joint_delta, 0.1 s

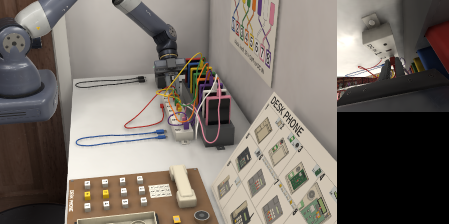R joints -16 64 71 -48 68 -45, 576 -6 860, 3 -71 -71, 100 0 4, 15. Torso joints 532. Base. Camera 312 -1496 1535, 14 88 -44, 99 -17 -1

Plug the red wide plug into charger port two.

R501509498500493504485 B500500500
